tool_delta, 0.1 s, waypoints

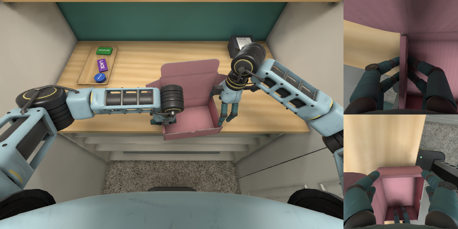R 185 483 311, -5 100 -1, 10 0 -99, 84, tips 18 -51 131, 19 50 131, -19 64 129, -19 -65 128. L -47 550 298, -22 95 24, 97 19 14, 7, tips 19 19 128, 19 -4 127, -19 -3 126, -19 22 129. Base. Head 0 60. Camera 584, 0 86 50, 100 0 0

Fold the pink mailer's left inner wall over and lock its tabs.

R469497481500474500502t500499500i500501500m500488502r500512502 L498500501500500500498t500498501i500503500m500501501r500500500 B500500501 E501497
